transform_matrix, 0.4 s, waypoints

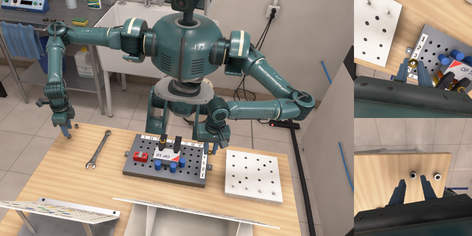R 337 -444 28, 1 0 -100, -98 -21 0, 35. L 385 158 94, 0 0 -100, 18 -98 0, 21. Base. Camera 1059 107 874, -72 -9 -68, -16 99 5
right matrix: 0.213 -0.977 0.006 0.337 -0.977 -0.213 -0.004 -0.444 0.005 -0.005 -1.000 0.028; gripper: 0.035
left matrix: 0.984 0.176 -0.001 0.385 0.176 -0.984 0.003 0.158 -0.001 -0.003 -1.000 0.094; gripper: 0.021
base: 0.000 0.000 0.000

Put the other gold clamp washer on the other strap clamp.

right matrix: 0.213 -0.977 0.006 0.337 -0.977 -0.213 -0.003 -0.444 0.004 -0.005 -1.000 0.028
left matrix: 0.998 0.057 -0.006 0.355 0.057 -0.998 0.001 0.060 -0.006 -0.001 -1.000 0.104; gripper: 0.000
